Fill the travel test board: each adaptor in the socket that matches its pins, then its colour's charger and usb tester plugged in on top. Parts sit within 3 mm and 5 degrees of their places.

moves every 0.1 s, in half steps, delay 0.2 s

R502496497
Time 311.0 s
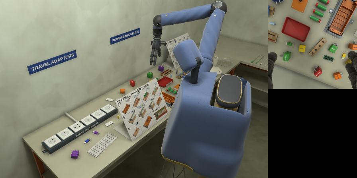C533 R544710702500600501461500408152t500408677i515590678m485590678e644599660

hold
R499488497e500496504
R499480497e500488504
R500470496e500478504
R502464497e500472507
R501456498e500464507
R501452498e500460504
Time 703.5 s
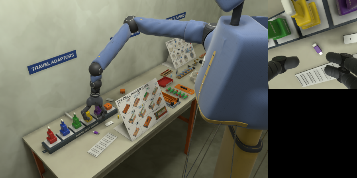C533 R425759554491599490576513563052t500462661i515537663m485537663e492618638

R501564487518432490500e452508393
R502552492510458494500e471516430
R502534497505480499500
R503520499503492499500
R501506498
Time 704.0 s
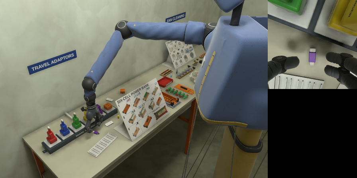C533 R425773552500600500542500591052t500462661i515536663m485537663e483620617

R501502498500498500500
R502498497
hold
hold
hold
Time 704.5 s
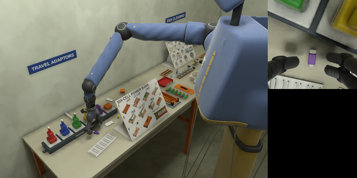C533 R425774552500600500540500591052t500462661i515537663m485537663e482621616

hold
hold
R503498499
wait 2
R501500498t500501500i500499499m500499499
R501508498502504501500t500509497i500491497m500490497
R501518498502506501500t500503499i500497499m500497499
R499524497500506500500t500510496i500492498m500492498
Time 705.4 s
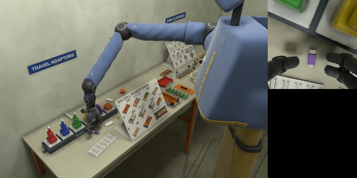C533 R425775552500600500542500591049t500464661i515535662m485535662e482621616

R498522496500506500500t500503499i500497499m500497499
R499518497t500501500i500495498m500495498
R502516497t500511495i500485495m500485495
R504512498t500503499i500498499m500498499
R501508498t500510496i500494498m500494498
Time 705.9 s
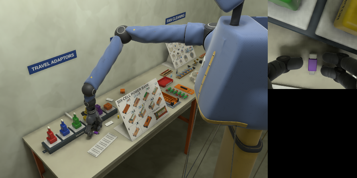C533 R424782552500600500545500589025t500474657i515522658m485522658e482627614

R501502498t500497503i500505503m500505503
R501500498
hold
Rt500497501
hold
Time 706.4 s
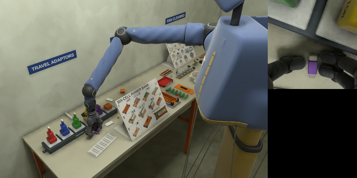C533 R424783552500600500545500589028t500474658i515524660m485524660e482628614

Ri500502501m500502501
Rt500498501
hold
Ri500503501
hold
Rt500504500i500497500m500497500
R503502499t500505500i500495500m500495500
Rt500505500
R504502498t500504500i500495500m500495500
Ri500495500m500495500
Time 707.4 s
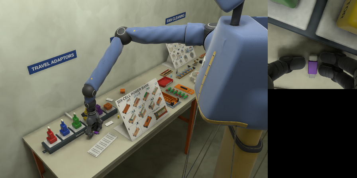C533 R424783552500600500545500589022t500477658i515521660m485521660e482628614

Rt500502500m500495500
Rt500503500i500496500m500495500
Rt500498500i500499500m500500501
Rt500503498i500497499m500497499
Rt500509495i500493496m500493496
Rt500514493i500490495m500490495
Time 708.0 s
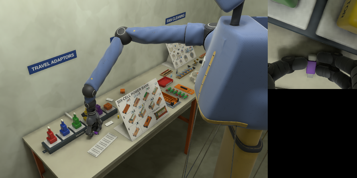C533 R424783552500600500545500589016t500478658i515517659m485517660e482628614

Rt500512494
Rt500512494i500489496m500489495
R502496497
R501480498
R501458498500504500500t500512494
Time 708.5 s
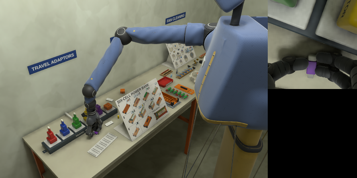C533 R424783552500600500545500589013t500481657i515516659m485516659e482628613

R502434501494528506500
R505424503485556510500
R506420510477578512500e548492612
R506422510471590511500e560504619
R504428509465596508500e569520619
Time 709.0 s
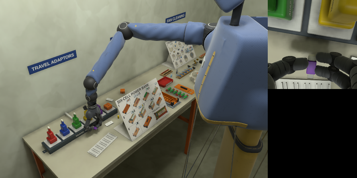C533 R425767553493599492573511568013t500481657i515516659m485516659e488622630

R503436506463596504500e573532612
R503444506458594501500e575542602
R503444506454592496500e581544599
R505444507448592493500e588548595
R507448509446588489500e588550587
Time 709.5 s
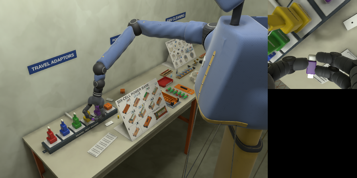C533 R425749555473591470595520474013t500481657i515516659m485516659e506628659

R504450509443584487500e587550577
R504450509438584482500e589550570
R506452510433580479500e592552565
R505452512433576477500
R505456515430572473500
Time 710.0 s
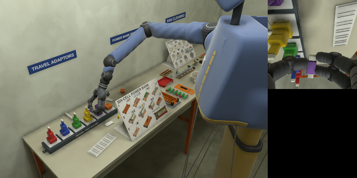C533 R425737558458578453555481419013t500481657i515516659m485516659e528640678

R504456516427568471500
R503460523421564468500e585542541
R505462526420560467500
R506468534419554464500
R505474540418550461500
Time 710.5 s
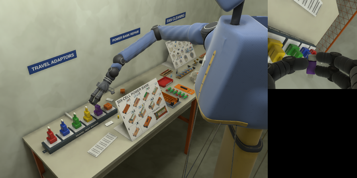C533 R425724565443554438485419444013t500481657i515516659m485516659e549650690

R505486547415544459500e571538521
R506498550413540458500e567540516
R505508554411534457500e562546509
R505512554411528457500e555548502
R506526557411524455500e547556495
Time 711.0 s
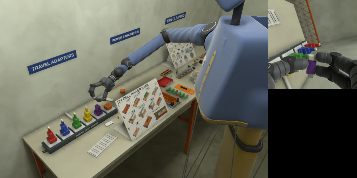C533 R426721576435530430445418516013t500481657i515516659m485516659e567660695

R505538554411518455500e540568487
R506554545414512457500e530580473
R506564534424508460500
R504564516446504473500
R503552502469502486500
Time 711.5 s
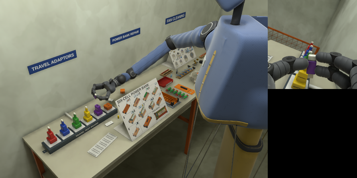C533 R426731590432504427428481567013t500481657i515516659m485516659e576676692

R502532497485502494500
R503516499
R504504498498500499500
hold
hold
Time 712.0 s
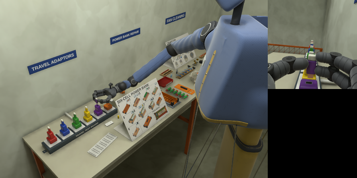C533 R426739591431498427428497569013t500481657i515516659m485516659e577684688

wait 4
R500496496
hold
hold
hold
R503500499
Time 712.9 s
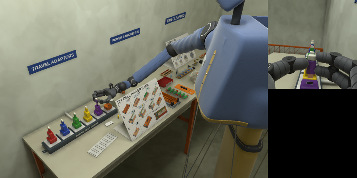C533 R426739590431498427427497569013t500481657i515516659m485516659e577684688

R504502500i500489494m500490496
R505506499502500501500
R504506498503498499500
R503506499
R502506501
R501508498
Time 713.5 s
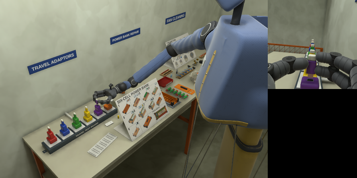C533 R427741591432499427427496568013t500481658i515515659m485516659e577684687

hold
R500498496
hold
R500498496
R501500498
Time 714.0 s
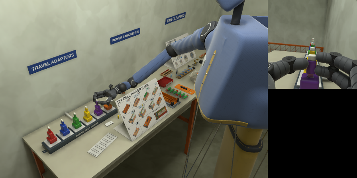C533 R426742591432499427427496568012t500481657i515515659m485516659e577685687

R503502499
hold
hold
hold
R502504497t500515492i500487493m500487494
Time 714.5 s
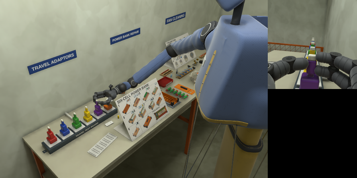C533 R426743591432499427427496568012t500481658i515515659m485516659e577685687

R502510497t500521488i500483490m500483491
R504512498t500521487i500482489m500482490
R504514498t500523486i500480489m500480489e493506496
R504514498
R504512498
R504510498
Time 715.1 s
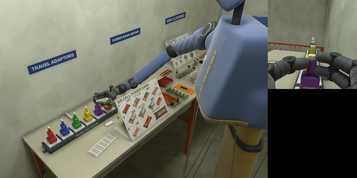C533 R427745591432499427427496568012t500481658i515515659m485516660e576686686

hold
hold
R504504498t500512494i500490495m500489495
R504500498t500501500i500499500m500499500
Rt500498500i500501500m500501500
Rt500497500i500503500m500503500
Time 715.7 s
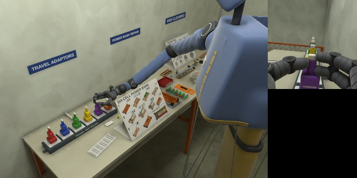C533 R427745591432499427427496568012t500481658i515515659m485516660e576686686

Rt500497499i500504499m500504499
Rt500493500i500509500m500509500
R502496497t500493500m500510500
Rt500496500m500510500
Rt500499500
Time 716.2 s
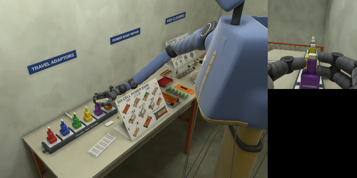C533 R427745591432499427427496568028t500473658i515523660m485523660e576686686

Rm500501500
R504494498m500498500
R510484506
R517470515
R525454521
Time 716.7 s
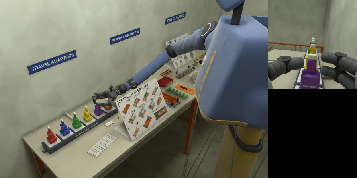C533 R427745591432499427427496568032t500472658i515526660m485527660e577685687

R528442523
R523428520
R515424511e517454526
R505430503e507462520
R500446500e504474514
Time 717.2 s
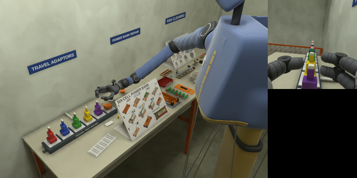C533 R432731597432500427427496568032t500472658i515526660m485526660e584675695

R502470497
hold
hold
R501496498
hold
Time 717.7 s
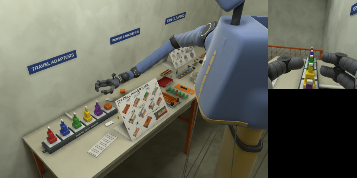C533 R433722597432499427427496568032t500472658i515526660m485526660e584671697

hold
B502502497
B506506489
B512512476
B518518464
B525524452
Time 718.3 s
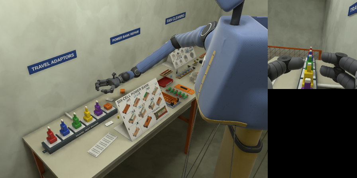C533 R433722604428499430430496571032t500472658i515526660m485526660e588671696

B530529442
B534532434
B538535427
B541537422
B542538421
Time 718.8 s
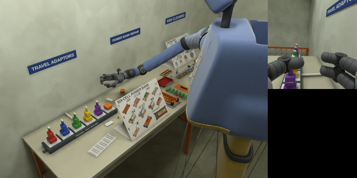C533 R439722629416499446446496584032t500472658i515526660m485526660e611671687

B542538420
B540536424
B537534429
B534531435
B529527444
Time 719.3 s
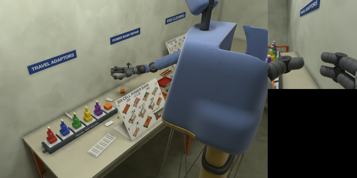C533 R455722661404500472472496596032t500472658i515526660m485526660e637671670

B523523454
B517517467
B510510479
hold
hold
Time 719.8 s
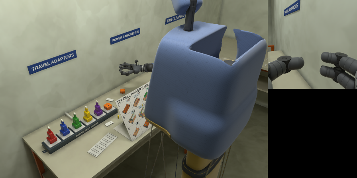C533 R468722677401499487487496599032t500472658i515526660m485526660e649671657

hold
hold
hold
R500512500522500494500t500495500i500506500m500505500
R506526506547498491500t500490503i500511504m500511504
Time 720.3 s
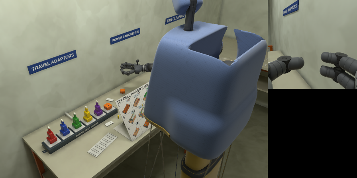C533 R468722676401500487487495599032t500472658i515526660m485526660e649671657

R508532510572494484500
R505532507588490480500
R504528505596484478500t500497502
R504526505599478477500t500499501e488448525
R502524504598472476500e482448527
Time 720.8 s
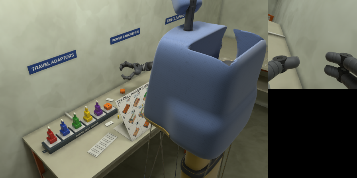C533 R470732679404523487474433570052t500462662i515536664m485537663e648662661

R502522501595468477500e479456525
R500522500593462476500e475464523
R502520501591456475500e470464524
R500518500587450474500e462462526
R500518500584444475500
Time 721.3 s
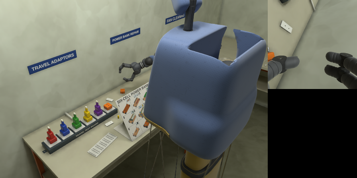C533 R470739680413549489451413494052t500462662i515537664m485537664e642651667

R498518499581440476500
R498520499578436474500
R498518499572432472500
R497518498569428473500
R496520500565424473500e419466527
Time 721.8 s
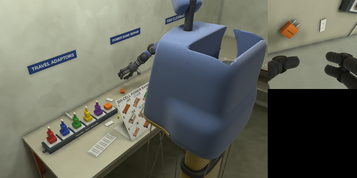C533 R471746681434575491469463413052t500462662i515537664m485537664e629643673

R497522498558420472500e410464526
R497520498554418471500e405466523
R497522498549414471500e400466520
R495522497543412470500e390466517
R495526497539408469500e384466513
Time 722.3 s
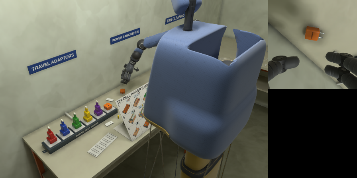C533 R471753682460591494539511409052t500462662i515537664m485537664e608634679

R495528497532408470500e382466507
R497530498528406468500e376470502
R497534498523406469500e363474496
R496538495515410470500
R496538495510432476500
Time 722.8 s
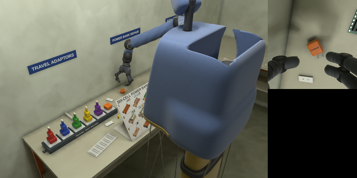C533 R471761682486599497593512465052t500462662i515537664m485537664e579625680

R496534495505458484500
R500526496502478492500
R500514496502490497500
hold
hold
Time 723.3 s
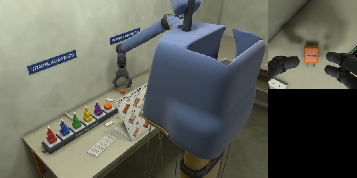C533 R470769682500600500600500503052t500462662i515537664m485537664e563625677

hold
R499496497500500500500
hold
hold
hold
hold
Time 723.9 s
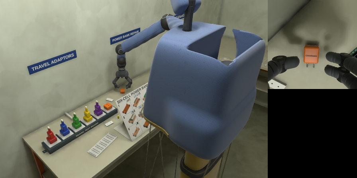C533 R470769682500600500600500503052t500462662i515537664m485537664e562625677

R501498498
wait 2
R502496497
hold
R501500498
R496516500
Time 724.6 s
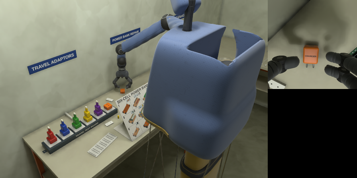C533 R471769682500600500600500503052t500462662i515537664m485537664e563625677

R495532501501500498500
R495538501
R496534500
R498526499
R500516496
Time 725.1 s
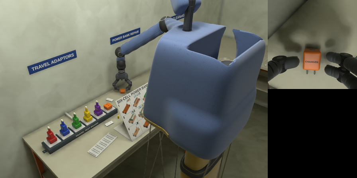C533 R469778683501600500600499503052t500462662i515537664m485537664e559630676

R500508496
R499504497
hold
hold
hold
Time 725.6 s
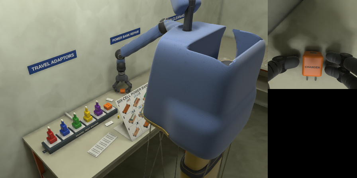C533 R470780683501600500600499503052t500462662i515537664m485537664e558632675

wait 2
Rt500505497i500496496m500495497
hold
Ri500496497m500495497
Ri500497499m500497499
Ri500495499m500494499
Ri500495500
Rt500496502i500495500m500495500
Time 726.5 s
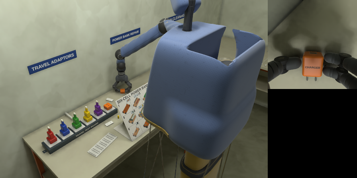C533 R469780683500600500600500503042t500467659i515531660m485531660e558632675

Ri500495500m500495500
Rt500497501i500495500m500495500
Ri500495500m500495500
Ri500495500m500495500
Rt500501499i500499500m500499500
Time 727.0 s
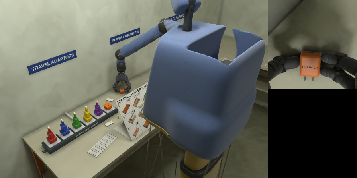C533 R469780683500600500600500503038t500463660i515524660m485523660e558632675

Rt500511496i500494497m500494497
Rt500521491i500487493m500487493
Rt500527487i500481489m500481489
Rt500525488i500481490
Rt500524488m500481490
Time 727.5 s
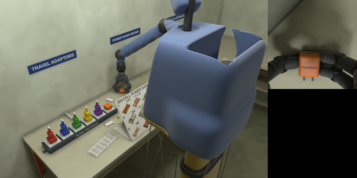C533 R469780683500600500600500503033t500466659i515522659m485522659e558632675

hold
hold
R502474497
R502452497500504500500
R504428493499528502500
R508418486497556501500e539472509
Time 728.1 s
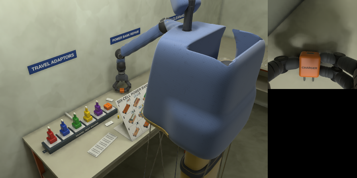C533 R470776683500600500600500502033t500466659i515522659m485522659e560630676

R513410478495576501500e550478510
R517412471492588502500e554486511
R521416468492594502500e564492510
R519418467490594501500e556494507
R517422466487594499500e555496505
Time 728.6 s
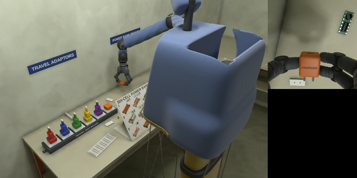C533 R474752677495600496573501432033t500466659i515522659m485522659e575623679

R517420466484596500500e558492504
R520424463482594499500
R522424459482592499500
R523428453479592497500
R524430447474592496500e564500498
